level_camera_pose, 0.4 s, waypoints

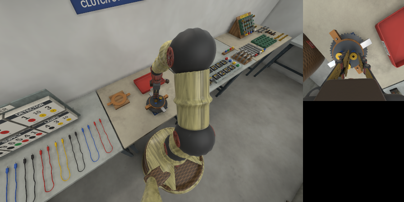R 35 729 519, 0 100 0, -7 0 100, 30. Camera 880, 0 85 53, 100 0 0
R509682380500600500493500600030

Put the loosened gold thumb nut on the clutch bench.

R509682380500600500573500569030
